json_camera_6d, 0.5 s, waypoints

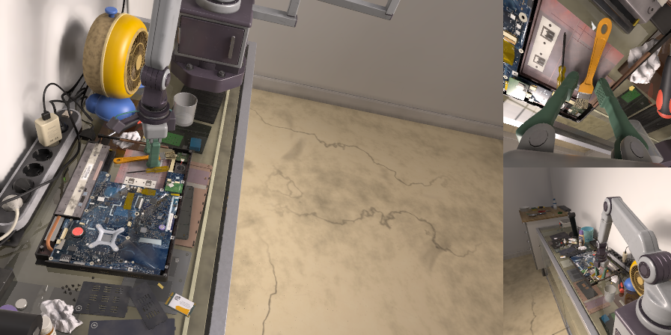R -232 -30 943, -20 68 70, -29 -73 62, 29. Camera 708, 20 -68 -70
{"arm": {"position": [-0.232, -0.030, 0.943], "rotation": [-0.936, 0.075, -0.343, -0.287, -0.728, 0.623], "gripper": 0.029}}

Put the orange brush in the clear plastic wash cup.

{"arm": {"position": [-0.232, -0.029, 0.943], "rotation": [-0.936, 0.075, -0.344, -0.287, -0.728, 0.623], "gripper": 0.016}}
